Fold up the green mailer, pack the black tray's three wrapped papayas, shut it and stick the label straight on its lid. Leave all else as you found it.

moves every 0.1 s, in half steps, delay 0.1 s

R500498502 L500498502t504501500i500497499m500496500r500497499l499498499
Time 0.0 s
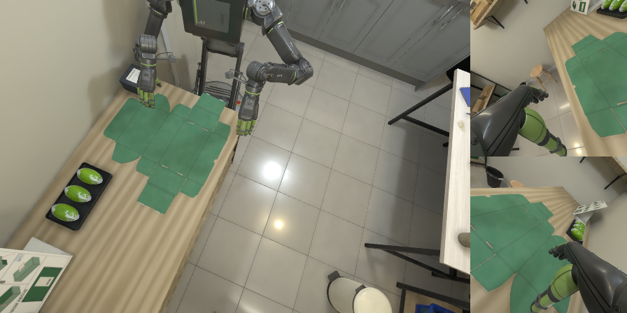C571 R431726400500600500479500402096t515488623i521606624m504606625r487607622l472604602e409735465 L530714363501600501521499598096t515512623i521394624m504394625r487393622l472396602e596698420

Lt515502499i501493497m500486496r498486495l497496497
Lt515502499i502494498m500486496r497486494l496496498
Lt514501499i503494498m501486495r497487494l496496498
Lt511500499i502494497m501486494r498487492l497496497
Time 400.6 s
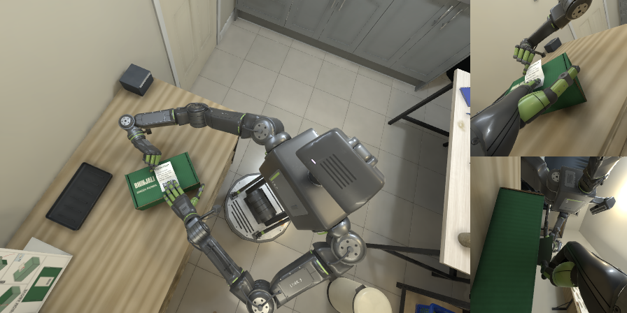C571 R436730310497540408593468483000t532558614i519538619m506546562r490543556l478542550e485708366 L472748281492597523563522426076t611442557i526356597m505344599r482353596l461377586e543702197

Rt487499502i501495497m500499503r500499502 Lt500502502i501497496r497497495l499502501
Rt485485507i498514504m500499506r500498505l501498505 L505516497t499501502m496509510r497497495l498499498
Rt484477509i496527506m500498508r500496507l501498507 Lt499500501i501500499m497509510
Rt484474509i496527506m500500506r500498507l501498506 L505514497t499499501m498509510r500497495l499499499
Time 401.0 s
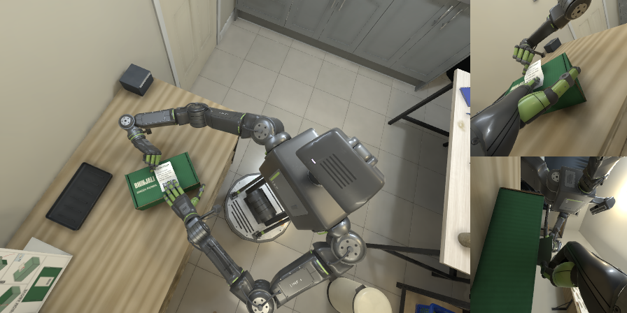C571 R436730310497540408593468483000t528550618i517550623m506544568r490541561l478540555e485708366 L472749281492597523563522426079t610443559i527354594m503344598r480352594l459377584e543702197

Rt484470506i497523503m500501504 Lt499498500i500502503m500509510r502497495l501500500
Rt490474503i499509501m500500502r500500502l501500502 Lt499498500m502509510r504496495l502501501
Rt491478501i500501500m500500502r500500502 Li499502503m505509510r505496495l502502503
Rt493483501i500496500 Lt500500499i499500500m507509510r504497495l502502504
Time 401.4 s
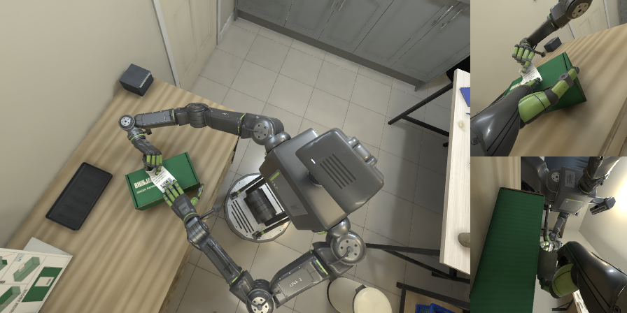C571 R436730309498540408593468484016t515526624i515570626m507544573r490540565l479539559e485709366 L472749281493597522564521426077t609441560i527355595m503342597r484349590l461376584e542702198

Rt496493500i500497499m500499502 Li499498496m508509510r500501501l501502504
Rt500505500i501494499m500499500r500500499 Lt501501499i499497495r498505507l499504504
R496494509500506502500t501512498i501491497m500500497r500500497l500500497 Li499499498r497506509l497502501
R494494515500508502500t501513498i501491498m500500497 Li500502503m502509510l494498497
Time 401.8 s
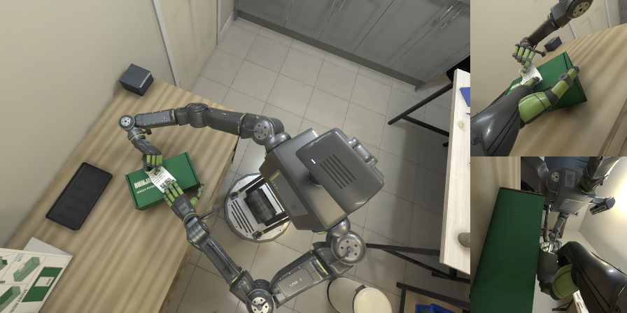C571 R436730309497540408593468483013t515527624i515565625m507543573r490540565l479539559e485709366 L472749281493597522564521426078t610442558i526353591m507343597r484351593l462377585e542702198

R496492517500508500500t500509498i501492498m500500497r500500497l501500497 Lt501501499i500504505m499509510r498505505l494498497
R496492517500508500500m500500497r500500497l501501498 Li501503504m495509510r497502502l495498497
R493492519500508500500t498503499i501494498m500500497l501501498 Lt501500499m493509510l498498496
R496494517500506500500t499500500i500499500m500500497r500500497l500500498 L505512495494500492500i501502503m491509510r499506507l502498498
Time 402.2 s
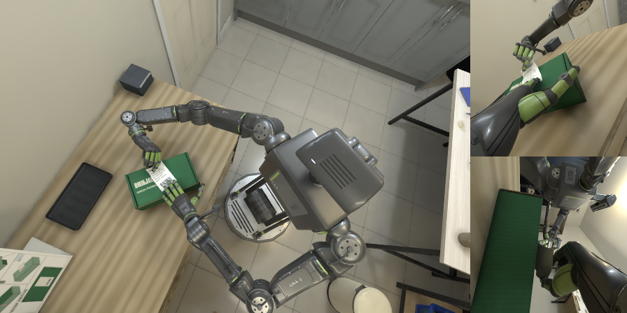C571 R434729313491540409592468477004t516534623i516561624m507544569r490540561l479540555e486708369 L472749282493597522563521426078t611442558i526356595m507343597r481352593l456375583e542702198

R498494516500506500500t499492502i499506502m500500503r500500503l500499502 L505512495i501503504m491509509r501508510l504498499
R497494512500506500500i499506502 Lt500501502i501504505m491509509r503508510
R499496506500504500500l500499503 Li501504505m492508509r504508510l502501501
Rm499500502r500500502l500500502 Lt499501502i501504504m495505507r506506507l501503503
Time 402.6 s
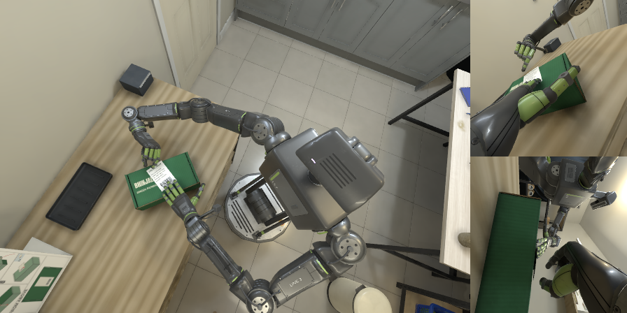C571 R433728316488540409591468474011t515528624i515566625m507543571r490540563l479539557e487708371 L472748282493597522563522425076t611442558i527357597m501345599r481353596l459374582e542702198

Rm499500502r500500502l500500502 Li501501500m499504506r506503503l501503503
Rm500500502 Li500497496m503508509r505497496
R503496503500502500500m500500502r500501501l500500501 L507512496t499498501i499497496m506504505r503496495
R502492509498512491500 L509496498t499498500i497498497m508502503r501497495l500501501
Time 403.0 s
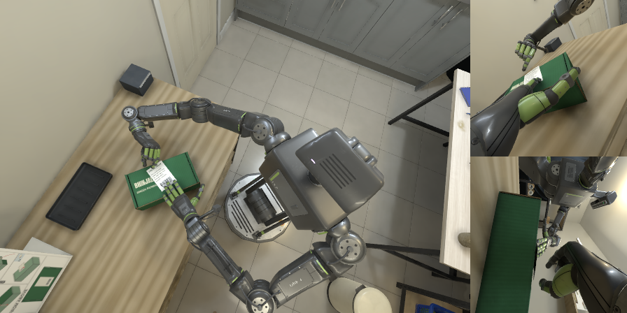C571 R433728317487540409591468473013t515527625i515566626m506543573r490540566l479539559e487708372 L472749281493597522564521426079t610443560i528355595m503343597r486351593l461377584e542702197

R502490517494522482500 L508478500i498501501m508505505r497497495l499503504
R503486521491524477500 L506472501t500500499i500502502r496499498
R503484521492526475500e534516531 L504474501497500497500m501504504r497499499
R504486519492526475500e537522527 L502482509496490499500m496501501l500498499
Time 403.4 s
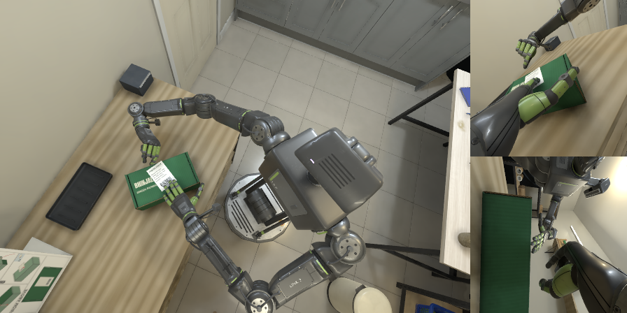C571 R432726321478538410579453460013t515527625i515566626m506543574r490540566l478539559e494710379 L473744281496598519564518425074t610441559i527356596m510348603r483351593l460380588e541698197

R504486519493526478500e539522526 L501490521497480497500t500500499i500500501m494499500r499500500
R501486521493526478500e539520524 L501494529495476497500t501500499r500502502l500498498
R501486521492526475500e540520522 L500496527494478499500m498499499r500502503
R504486519492526475500e543524519 L500504516498486500500r500502503l500499499
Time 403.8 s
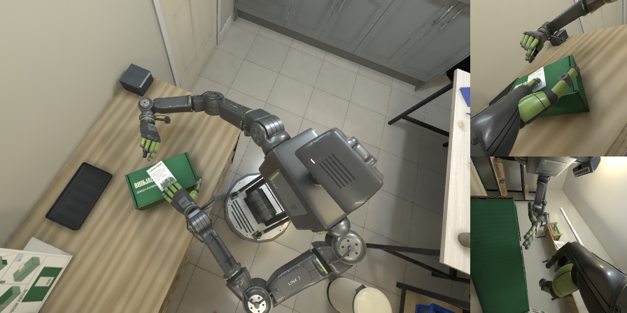C571 R431724325468538413562439451013t515527625i515566626m506543574r490540566l478539559e501713384 L472743285495599516574514435075t611442558i527356597m505347602r482352594l460377586e539696200

R504484519491526477500e544526515 L503514505t501501499r500503503l500499499
R502486519491526477500e543528510 L502522499t500502501r500501500l500499499
R502488517493524480500e539526507 L503522497r500501500l500499498
R502492511495516486500e526516504 L503518497498502500500t499500502m499502503r500501501
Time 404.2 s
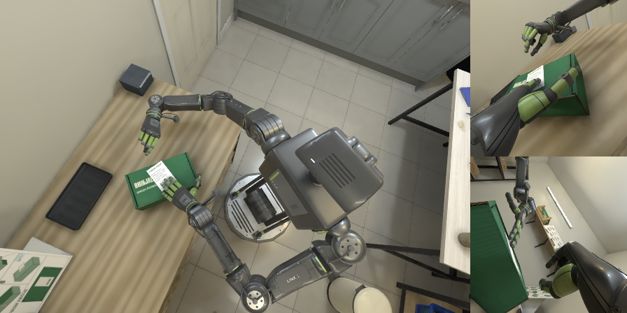C571 R431721329459539418540427445013t515527625i515566626m506543574r490540566l478539559e510718387 L472746287494599516577515438077t611443558i527356597m505344599r482354596l460376584e538698202

Re508506500 L503512495t499498501m498506507r500503504l500498498
R500498500 L502508492497506497500i500500499m497509510
L501508488497510495500i501499498m497509510
L504508483497512495500t500500499i501500499m497509510r500503504l500501501
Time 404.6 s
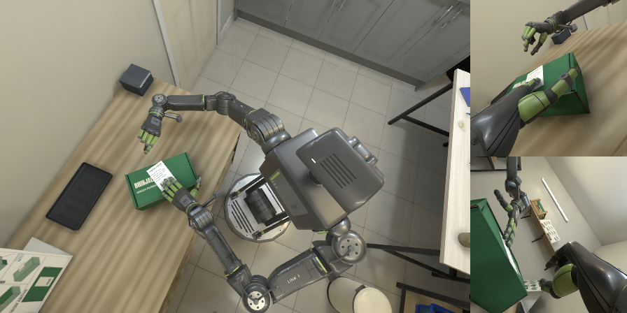C571 R431721331457540419534424444013t515527625i515566626m506543574r490540566l478539559e513720388 L472747286493598516574517434076t610441560i527356596m504344599r482354596l460375582e539698201

L505510479497514495500t500501500i500501501m498509510r500503504
L504508476495518495500t500501500r500504505l500502502
L504508474495520495500t500500499m501509510r501505506
L504508474495522495500t500499499m503509510r501507507l500501501
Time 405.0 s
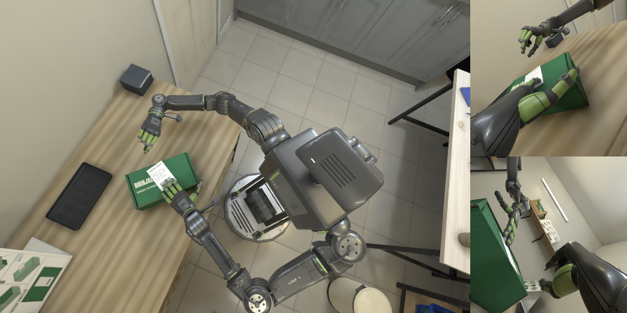C571 R431721331457540419535425444013t515527625i515566626m506543574r490540566l478539559e514720388 L471747283494598517566517427076t610442560i527357596m502344599r482354597l460377585e539698199

L504508474498522493500m504509510r501505505
L504510483498516493500m505509510r501503503
Lt501500499m505509509r500504503
Lt501501499m504509509r499504504
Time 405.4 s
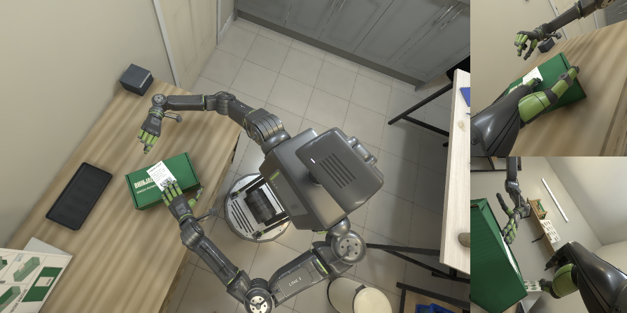C571 R431721331457540419535425444013t515527625i515566626m506543574r490540566l478539559e514720388 L471747279496598518557517419075t610441558i527357597m505345600r483355597l460377585e540699199

Lm503509509
Lt500501500m501509510r498503505
Rt500496501i500506501m500501504 Lm499509509
Rt500484502i500516502m499505522 Lt500499500m498509510
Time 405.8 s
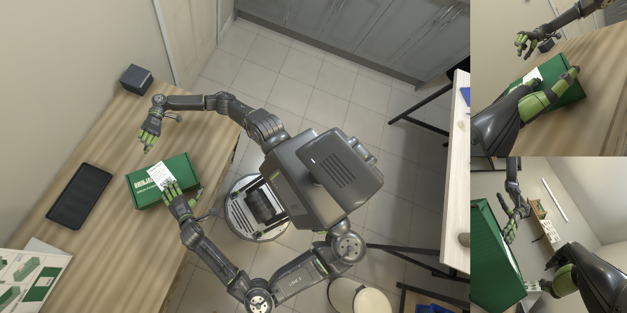C571 R431721331457540419535425444014t515526625i515568626m506543575r490540566l478539559e514720388 L471747279496598518557517419076t611442558i527357597m505345601r482355598l460377585e540699199

Rt500473501i505530501m498527544 Lm497509510r498500500
Rt501470499i507526500m497548545 Lm497509510r499497496
Rt501479498i506521497m501550527 Lt500502502m498508508r500497496
Rt500486497i505511497m502533507 Lm499506507r501497495
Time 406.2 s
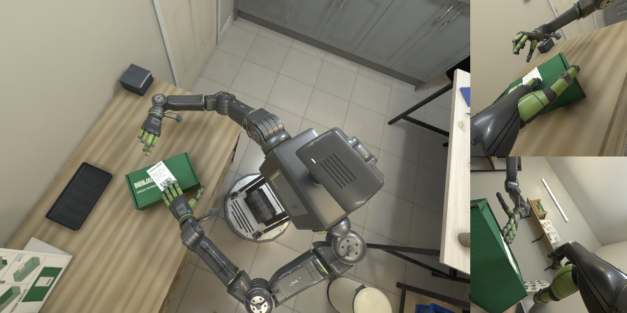C571 R431720331457540419535425444084t515494625i521599626m504587626r490540566l478539559e513720388 L471747279496598518556517419075t611441558i527357597m504345600r481353596l460377585e540699199

Rm502519499 L505508497t500501501m500505506r502497495
Rm501510499 Lt499500501m500506507r503497495
Lt499499500m500505505
R504498499t500505501i500495501m500493500 L504504499m501504505r501497495
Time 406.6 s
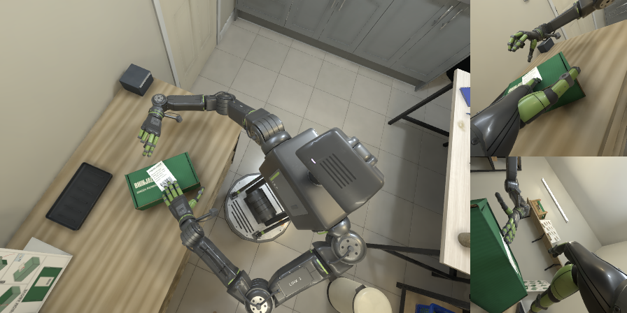C571 R431721330457540419535425444096t515488623i524606624m506606625r490540566l478539559e513720388 L471747279497598518556517419077t610442560i527357597m504344598r484352594l460377585e540699199

R509496498502506492500t500511501i500489501m500488500e514508501 L505490497497500497500t499498500m501506506r499497495e494484501
R515492497502510484500t500515501i500486501m500488500e526516504 L505476497500500500500t499498500m500509510r497497495e495480495
R519490496503512480500t500513500i500489500m500488500e532518504 L500474498501500502500m500508509
R517490496503514480500t500512500i500489500m500488500e530516503 L492478500501500504500t500500499m499504504r498498497
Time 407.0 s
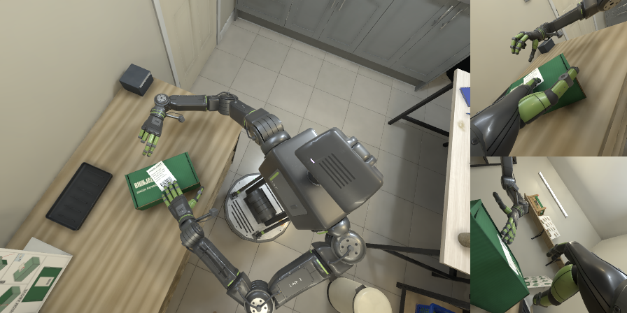C571 R432720330456544422526423442077t515501624i524592626m506593625r490540566l478539559e516722389 L471745279497598518557517419072t609441560i527357597m505350606r482352594l460377585e540697198

R515490497503514480500t500513500i500489500m500488500e529506509 L465484502497498512500t501501499m500497497r500499498
R517494498501514480500t500513500i500489500m500488500 L436492503494496517500m500495495r500499499
R516492500501512480500t500511500i500489500m500488500 L419496505490496522500t501501499m500495495r500499499
R515492499503512480500t500500499i500499500m500499500 L412498506490496524500t501501499
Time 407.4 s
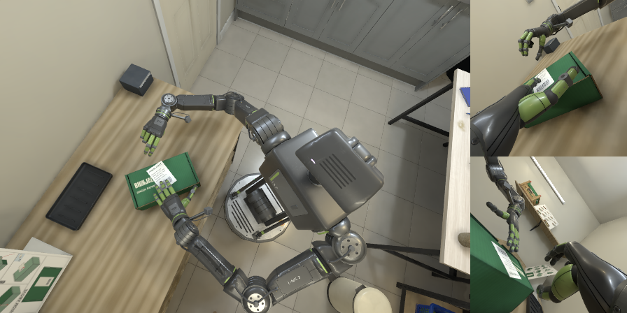C571 R435719330456552427507421439047t515516624i524579626m506578625r490540566l478539559e523724391 L461742279487598516556520420073t610441559i527357597m505348604r482352594l460377585e538696201

R515490497503512480500t500505499i499497499m500497499r500500499l501500499 L420500505488498524500r500501501
R517490496503514480500t500502500i500496500m500497500r499500500l500500501 L433504504489500522500
R517490496503514480500 L446508503489502520500r500502502
R517492496503512480500i500499500m501500500r500500501l500500501 L454514503490502516500t500500499r500503503
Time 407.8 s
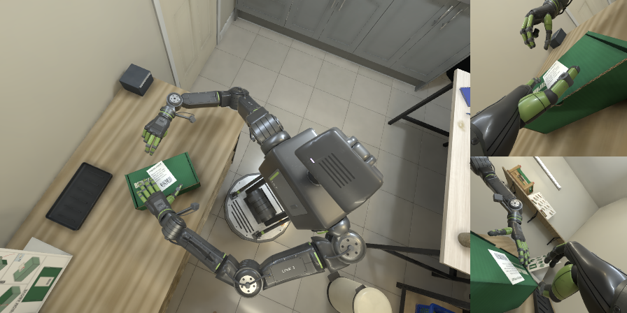C571 R438718330458560432489423438037t515521624i524573625m506572625r490540566l479539559e529720395 L443743280472596507553522418075t611442558i527357597m504347602r482353595l460377585e532696213

R515490497501512480500t500506499i500497499m500497499r500500499l501500499 L471516501493502513500
R515492497501514480500t500501500i500498500m500499500r501500500l501500500 L488514499494502509500
R515492497503514480500t500504500i500496500m500497500r500500499l500500499e514462526 L499514498496500507500t500499500
R515492497502512482500t500498501i500501501m500501501r500500501l500500501e510458525 L502518499497500505500t502503498
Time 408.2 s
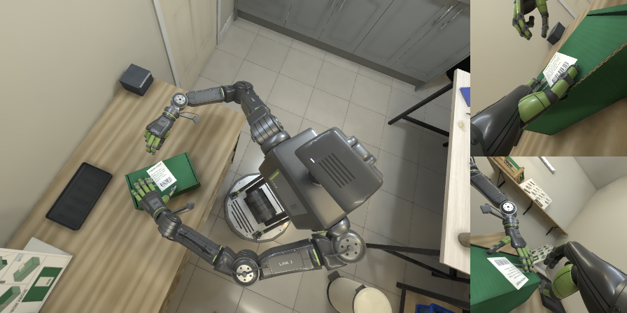C571 R441717330461567437471426439032t515523624i524571625m506570625r490540566l479539559e533715400 L437746280464593503550522416074t611442554i527357597m504347602r482355597l460377585e530697221

R511502497i500501500e505478512 L502526499t503505497
R503512495501502496500t500498500e502500500 L502528500t504505497i500502503
R499518496 L502524500t503505498
R499518494 Lt502503497i502503505m500501501
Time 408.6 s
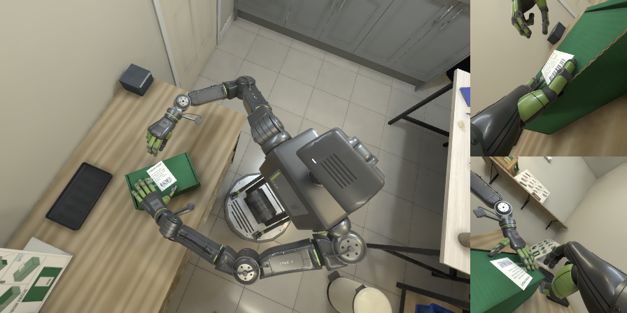C571 R442719329464571439464429439034t515522624i524571625m506571626r490540566l479539560e535710403 L437749280463593505550524417074t613439545i526353593m504345600r482355597l460377585e531699222

R501518494 Li503505506m501501501
R501518494 Lt502504501i504508510
R501518494 L504514501t502505505i506508510m502503503
R501518494
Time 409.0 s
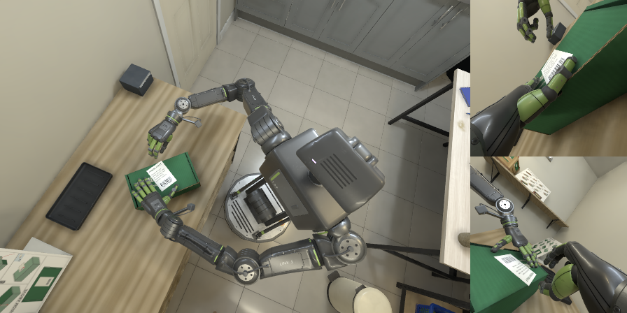C571 R442724327464571439464429439034t515522624i524571625m506571626r490540567l479539560e535713402 L437749280462592506550526417075t614440542i526353593m504345600r482355597l460377585e531700221

R499516494 L504516499490502498500
R499516494 Lt501506509i501499499m499501502
R501518494 Lt500508512i501497496m499502503
R501518494 Lt500508511i501497495m499503504
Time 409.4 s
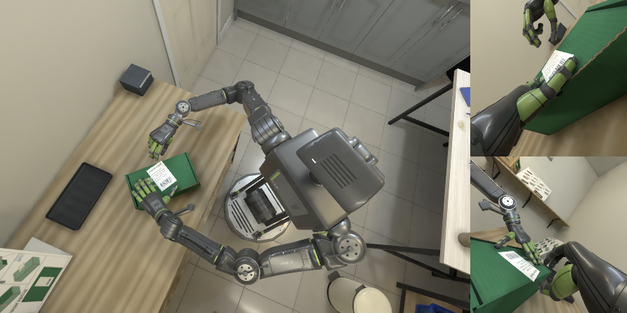C571 R442727326464571439464429439034t515522624i524571625m506571626r490540567l479539560e535714401 L437749280463593506550526417075t614440543i526353592m504345600r482355597l460377585e531700222

Lt501508510i502497495m499505506
Lt500508512i503498496m501507508
Lt500509513m502508508
hold
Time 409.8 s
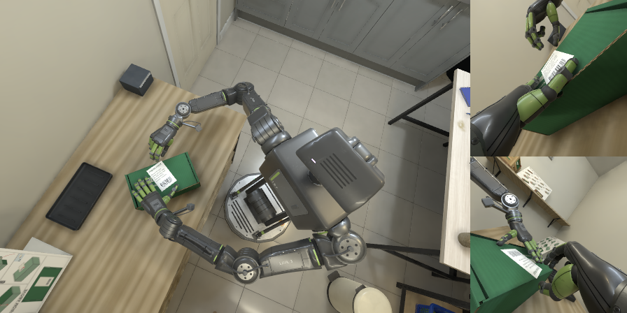C571 R442729326464571439464429439034t515522624i524571625m506571626r490540567l479539560e535716400 L437749280464593506550525417077t614441545i529351590m503346601r482355597l460377585e531700222

hold
hold
R500500500
hold
hold
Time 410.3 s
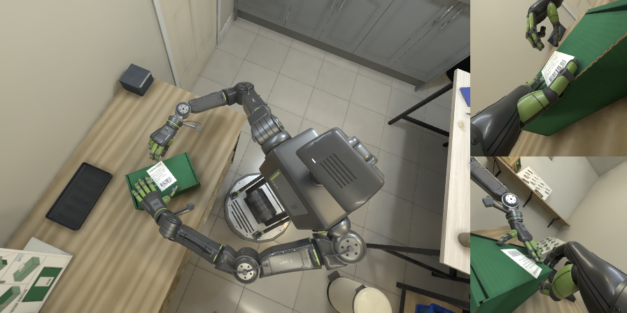C571 R442729326464571439464429439034t515522624i524571625m506571626r490540567l479539560e535716400 L437749281465593506550525417078t614442546i529351590m503346601r482355597l460377585e531700222

R500498498
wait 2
R499504494500498500500e494498501
R497508489500496500500
R495510486500496500500
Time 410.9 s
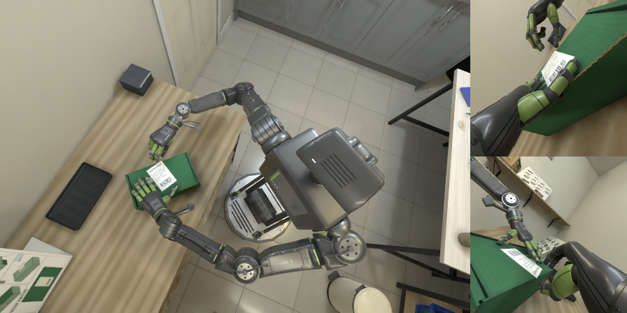C571 R442730326464571439464429439034t515522624i524571625m506571626r490540567l479539560e534716400 L437749281464593506550524417078t614442546i529351590m503346601r482355597l460377585e531700222

R496510485500496500500
R497512485500496500500
R497510487500496500500
R501506488500496500500
